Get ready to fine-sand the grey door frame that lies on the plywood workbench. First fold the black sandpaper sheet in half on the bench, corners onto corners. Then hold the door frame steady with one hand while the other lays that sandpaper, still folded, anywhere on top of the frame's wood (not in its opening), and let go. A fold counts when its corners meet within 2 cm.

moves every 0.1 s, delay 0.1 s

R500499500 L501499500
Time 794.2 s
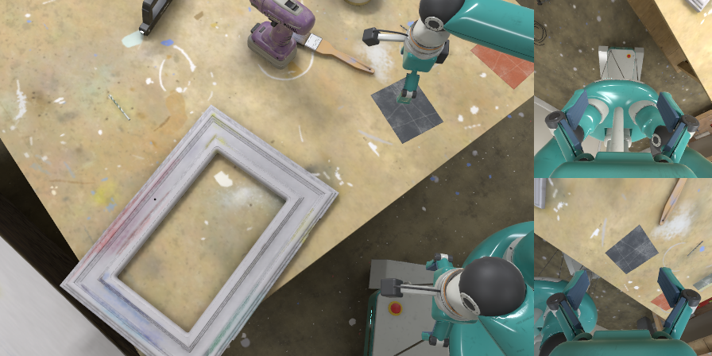C573 R570742375500600500515500599096e631678338 L565718264500600500515500599096e607671206

R501502500500503500500
R503506499500507500500
R505510499500511500500
R506514499500514500500
R507517498500516500500
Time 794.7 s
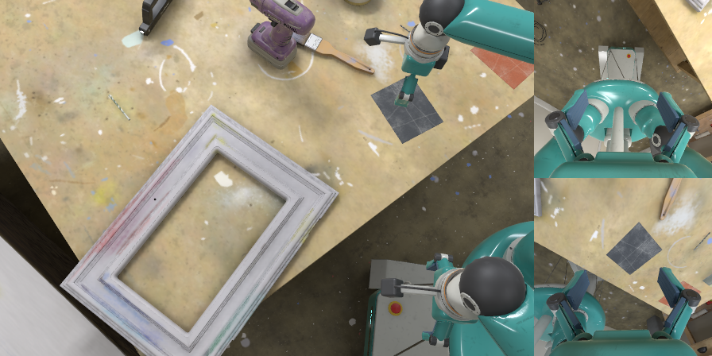C573 R571746375500600500528500596096e632678338 L566718264500600500515500599096e607671206

R507517498500517500500
R507516498500517500500
R507517499500517500500
R506517499500517500500
R506517498500517500500
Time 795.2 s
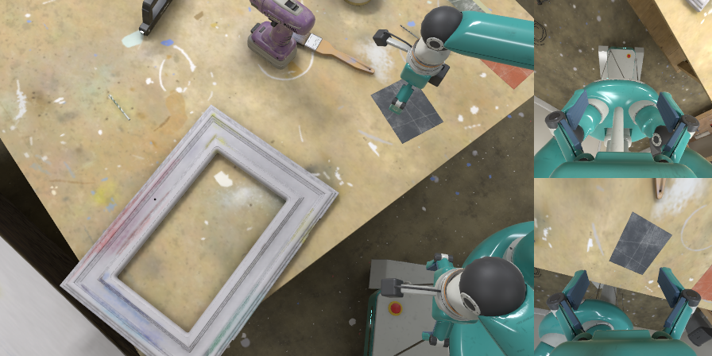C573 R575756374500600500557500582096e634678338 L566718264500600500515500599096e607671206

R507517498500517500500
R507517498500517500500
R506517498500517500500
R506517498500517500500
R506514499501514500500
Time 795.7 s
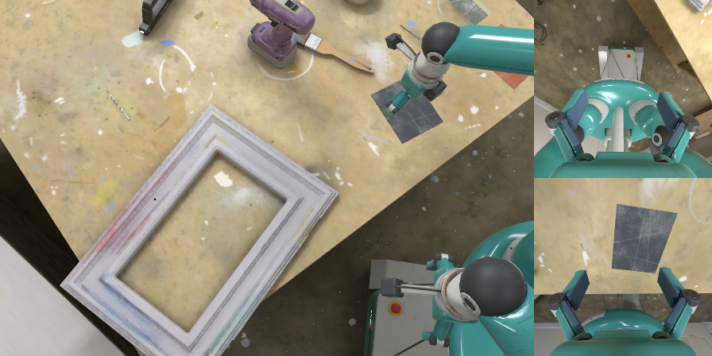C573 R578766373500600500581500559096e634679339 L566718264500600500515500599096e607671206

R505510499501510500500
R503505499500506501500
hold
R501499500500501500500
hold
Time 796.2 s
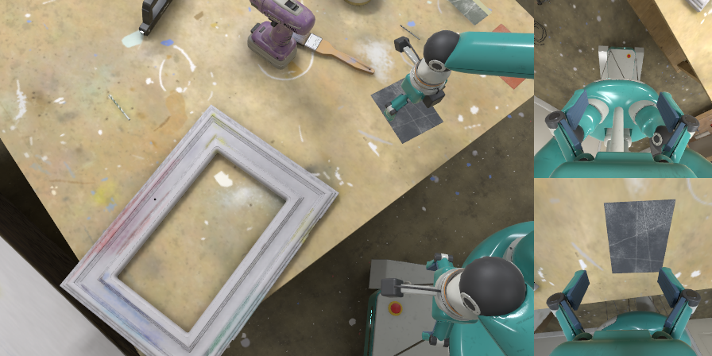C573 R579771372500600500588500547096e634679340 L566718264500600500515500599096e607671206

hold
R502505504
R506514510
R509522515500499500500
R510528517
